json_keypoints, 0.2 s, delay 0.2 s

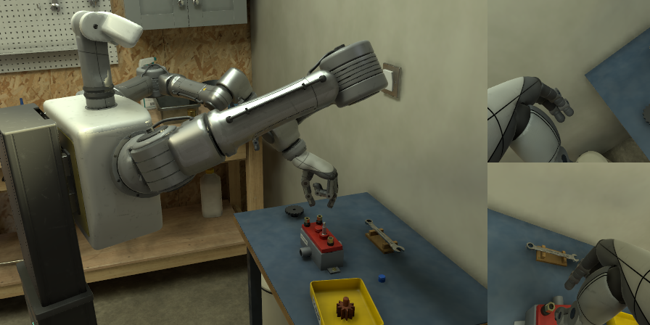R 532 -184 129, -1 -2 -100, 68 -73 1, 15, tips 15 31 134, 17 77 137, 7 47 80, -11 43 71. L 603 128 182, 0 0 -100, -95 31 0, 69, tips 12 -8 134, 25 -93 136, 7 -93 135, -11 -43 71. Base. Camera -232 -1016 692, 50 78 -37, 83 -55 -4
{"right": {"points": [532.8, -182.2, 249.1, 520.0, -171.5, 129.0, 543.9, -197.3, 129.3], "thumb": [15.4, 31.0, 134.1], "index": [16.6, 77.4, 137.2], "middle": [6.6, 47.5, 80.2], "ring": [-10.9, 43.4, 71.4]}, "left": {"points": [602.9, 128.7, 302.1, 560.5, 142.0, 182.2, 644.8, 114.8, 182.1], "thumb": [11.6, -8.3, 134.2], "index": [25.4, -93.2, 135.6], "middle": [6.9, -93.0, 135.5], "ring": [-10.9, -43.5, 71.0]}, "base": [0.0, 0.0, 0.000]}

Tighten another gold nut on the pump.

{"right": {"points": [534.0, -179.0, 243.6, 520.4, -169.7, 123.5, 546.2, -192.9, 123.7], "thumb": [15.3, 31.7, 134.1], "index": [16.4, 77.5, 137.6], "middle": [6.5, 47.6, 80.4], "ring": [-10.8, 43.7, 71.1]}, "left": {"points": [603.0, 128.2, 302.1, 560.5, 141.8, 182.2, 645.1, 114.5, 182.0], "thumb": [11.3, -8.5, 134.2], "index": [25.4, -93.4, 135.6], "middle": [6.8, -93.2, 135.5], "ring": [-10.9, -43.3, 70.6]}}
